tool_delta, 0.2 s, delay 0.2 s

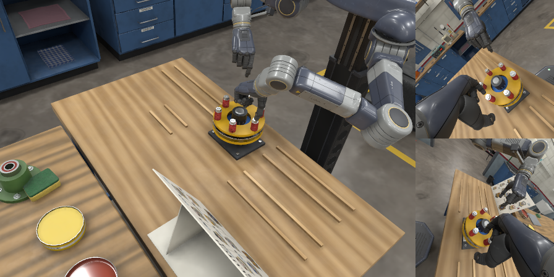R 159 666 1050, 1 100 0, 12 0 -99, 33, tips 15 14 125, 15 79 125, 6 44 74, -10 40 66, -21 39 59. L 159 666 817, -1 100 0, 45 0 -89, 32, tips 15 -14 124, 16 -79 125, 6 -44 74, -10 -40 66, -21 -39 60. Base. Camera 896, 3 70 72, 100 -4 0

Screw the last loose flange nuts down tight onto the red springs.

R494430457500500500501t500500500i500500500m500500500r500500500l500500500 L530564456499500472500t500500500i500500500m500500500r500500500l500500500 B500500500
